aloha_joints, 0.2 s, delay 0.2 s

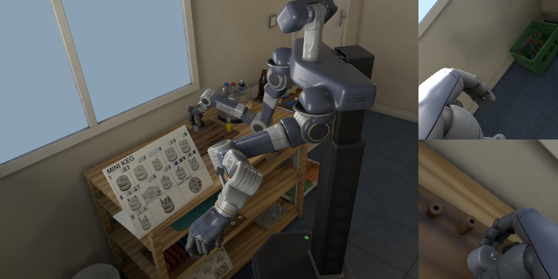R joints 51 27 -21 81 -5 -72 24, 482 -527 65, 0 -1 -100, 60 -80 1, 27, tips 15 25 124, 24 66 125, 7 68 125, -10 43 56, -22 42 51. L joints 3 73 69 97 -39 -99 -65, 445 502 257, 0 0 -100, -95 -33 0, 45, tips 15 -17 124, 24 -76 126, 7 -77 125, -10 -40 66, -21 -40 60. Torso joints 601. Base. Camera 406 1125 979, 1 -85 -52, -100 4 -8
[0.048, 1.276, 1.203, 1.691, -0.672, -1.723, -1.126, 0.46, 0.015, -0.017, 0.124, 0.024, -0.076, 0.126, 0.007, -0.077, 0.125, -0.010, -0.040, 0.066, -0.021, -0.040, 0.060, 0.885, 0.478, -0.361, 1.417, -0.088, -1.262, 0.415, 0.28, 0.015, 0.025, 0.124, 0.024, 0.066, 0.125, 0.007, 0.068, 0.125, -0.010, 0.043, 0.056, -0.022, 0.042, 0.051, 0.601, 0.000, 0.000, 0.000]

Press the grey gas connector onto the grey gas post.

[0.048, 1.275, 1.204, 1.691, -0.672, -1.722, -1.126, 0.46, 0.015, -0.017, 0.124, 0.024, -0.076, 0.126, 0.007, -0.077, 0.125, -0.010, -0.041, 0.065, -0.021, -0.040, 0.060, 1.011, 0.578, -0.327, 1.560, -0.005, -1.489, 0.305, 0.13, 0.018, 0.058, 0.112, 0.021, 0.050, 0.120, 0.006, 0.050, 0.118, -0.010, 0.044, 0.055, -0.022, 0.042, 0.050, 0.602, 0.000, 0.000, 0.000]
